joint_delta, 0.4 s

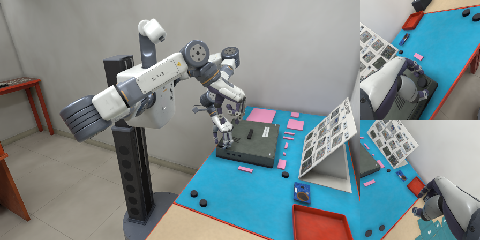R joints 148 77 -117 116 97 -79 29, 460 -339 337, 0 0 -100, 98 18 0, 15, tips 15 25 125, 15 68 125, 6 43 74, -10 41 66, -22 39 60. L joints 105 20 -118 130 45 -57 91, 394 -30 69, -1 0 -100, -80 60 1, 42, tips 15 -18 124, 25 -75 126, 7 -76 125, -10 -40 62, -22 -39 55. Torso joints 630. Base. Camera 520 -978 628, -30 86 -41, 95 30 -5

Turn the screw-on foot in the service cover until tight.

R500494500499501501504499t500501500i500500500m500500500r500500500l500500500 L441363579438639139907494t500498500i498504499m500504500r500500503l501501502 B500500500
